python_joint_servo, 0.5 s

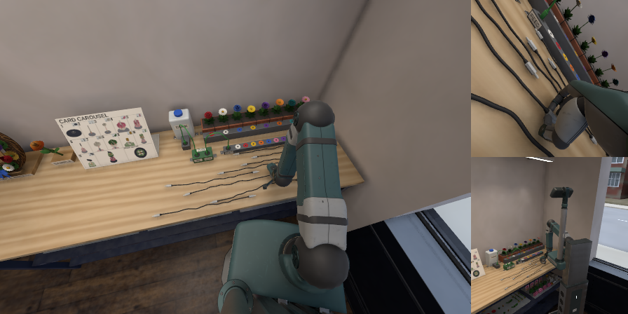R joints -6 63 124 -46 -20, 490 52 -3, 8 -20 -98, 92 38 0, 3, tips 17 33 106, 18 59 107, 6 43 70. Torso joints 775. Base. Head 10 57. Camera 8 185 893, 53 9 -84, 17 -99 0
arm.servo_j([-0.113, 1.099, 2.159, -0.796, -0.350])
arm.gripper.move(0.003)
arm.move_thumb(0.017, 0.033, 0.106)
arm.move_index(0.018, 0.059, 0.107)
arm.move_middle(0.006, 0.043, 0.070)
torso.move(0.775)
base.move(0.000, 0.000, 0.000)
head.move(0.172, 0.998)

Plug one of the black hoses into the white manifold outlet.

arm.servo_j([-0.136, 1.178, 2.189, -1.066, -0.708])
arm.gripper.move(0.000)
arm.move_thumb(0.017, 0.035, 0.105)
arm.move_index(0.018, 0.056, 0.107)
arm.move_middle(0.006, 0.044, 0.068)
base.move(0.000, 0.000, 0.001)
